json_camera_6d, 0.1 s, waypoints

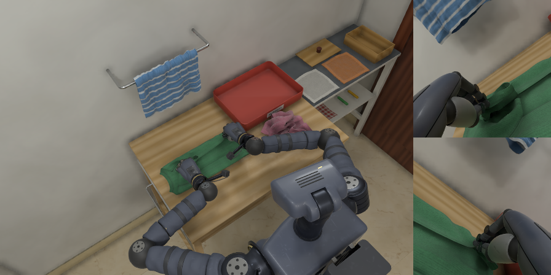R 89 -5 1533, -19 21 96, -52 -85 8, 0, tips 13 48 123, 22 51 126, 1 50 125, -12 47 122, -28 49 109. L -79 128 1431, -22 14 97, 50 86 -1, 0, tips 14 -53 119, 21 -55 125, 3 -51 123, -12 -49 122, -27 -51 109. Base. Camera 2099, -8 -58 -81
{"right": {"position": [0.089, -0.005, 1.533], "rotation": [-0.831, 0.486, -0.270, -0.523, -0.848, 0.082], "gripper": 0.000, "thumb": [0.013, 0.048, 0.123], "index": [0.022, 0.051, 0.126], "middle": [0.001, 0.050, 0.125], "ring": [-0.012, 0.047, 0.122], "little": [-0.028, 0.049, 0.109]}, "left": {"position": [-0.079, 0.128, 1.431], "rotation": [0.835, -0.484, 0.262, 0.503, 0.864, -0.005], "gripper": 0.000, "thumb": [0.014, -0.053, 0.119], "index": [0.021, -0.055, 0.125], "middle": [0.003, -0.051, 0.123], "ring": [-0.012, -0.049, 0.122], "little": [-0.027, -0.051, 0.109]}, "base": [0.000, 0.000, 0.000]}

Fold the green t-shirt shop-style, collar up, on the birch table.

{"right": {"position": [0.087, -0.006, 1.537], "rotation": [-0.832, 0.485, -0.270, -0.522, -0.849, 0.082], "gripper": 0.000, "thumb": [0.022, 0.086, 0.099], "index": [0.018, 0.024, 0.112], "middle": [0.005, 0.038, 0.118], "ring": [-0.012, 0.047, 0.122], "little": [-0.028, 0.049, 0.109]}, "left": {"position": [-0.079, 0.127, 1.434], "rotation": [0.835, -0.486, 0.260, 0.508, 0.861, -0.024], "gripper": 0.000, "thumb": [0.021, -0.079, 0.101], "index": [0.019, -0.031, 0.114], "middle": [0.004, -0.044, 0.119], "ring": [-0.012, -0.049, 0.122], "little": [-0.027, -0.051, 0.109]}, "base": [0.000, 0.000, 0.000]}
